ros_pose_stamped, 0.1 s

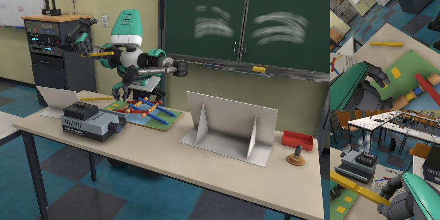R 483 -88 311, 1 41 -91, 100 0 1, 9, tips 16 34 124, 23 58 125, 7 58 124, -10 43 55, -22 42 51. L 523 171 64, 1 -1 -100, 8 100 -1, 28, tips 15 -25 124, 24 -68 126, 6 -68 125, -10 -40 66, -22 -39 60. Base. Camera 1819 1057 715, -83 -37 -42, -42 91 2
right_pose: {position: {x: 0.4831, y: -0.0881, z: 0.3106}, orientation: {x: -0.691, y: -0.691, z: -0.154, w: 0.146}}
right_gripper: {position: 0.0088}
right_thumb: {thumb_x: 0.0156, thumb_y: 0.0343, thumb_z: 0.1240}
right_index: {index_x: 0.0232, index_y: 0.0582, index_z: 0.1251}
right_middle: {middle_x: 0.0066, middle_y: 0.0579, middle_z: 0.1244}
right_ring: {ring_x: -0.0100, ring_y: 0.0431, ring_z: 0.0554}
right_little: {little_x: -0.0218, little_y: 0.0420, little_z: 0.0508}
left_pose: {position: {x: 0.5232, y: 0.1709, z: 0.0642}, orientation: {x: 0.040, y: 0.999, z: -0.003, w: 0.005}}
left_gripper: {position: 0.0277}
left_thumb: {thumb_x: 0.0149, thumb_y: -0.0254, thumb_z: 0.1244}
left_index: {index_x: 0.0238, index_y: -0.0682, index_z: 0.1256}
left_middle: {middle_x: 0.0061, middle_y: -0.0680, middle_z: 0.1250}
left_ring: {ring_x: -0.0100, ring_y: -0.0404, ring_z: 0.0663}
left_little: {little_x: -0.0216, little_y: -0.0387, little_z: 0.0598}
base: {forward: 0.0000, left: 0.0000, turn_left: 0.000}

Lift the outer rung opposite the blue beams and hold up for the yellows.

right_pose: {position: {x: 0.4833, y: -0.0886, z: 0.3095}, orientation: {x: -0.692, y: -0.690, z: -0.154, w: 0.146}}
right_gripper: {position: 0.0000}
right_thumb: {thumb_x: 0.0176, thumb_y: 0.0531, thumb_z: 0.1171}
right_index: {index_x: 0.0216, index_y: 0.0478, index_z: 0.1210}
right_middle: {middle_x: 0.0054, middle_y: 0.0507, middle_z: 0.1208}
right_ring: {ring_x: -0.0102, ring_y: 0.0434, ring_z: 0.0553}
right_little: {little_x: -0.0214, little_y: 0.0420, little_z: 0.0508}
left_pose: {position: {x: 0.5260, y: 0.1919, z: 0.0648}, orientation: {x: 0.005, y: 1.000, z: -0.001, w: 0.001}}
left_gripper: {position: 0.0279}
left_thumb: {thumb_x: 0.0150, thumb_y: -0.0257, thumb_z: 0.1244}
left_index: {index_x: 0.0238, index_y: -0.0688, index_z: 0.1256}
left_middle: {middle_x: 0.0060, middle_y: -0.0673, middle_z: 0.1250}
left_ring: {ring_x: -0.0101, ring_y: -0.0405, ring_z: 0.0664}
left_little: {little_x: -0.0213, little_y: -0.0387, little_z: 0.0598}
base: {forward: 0.0000, left: 0.0001, turn_left: 0.000}
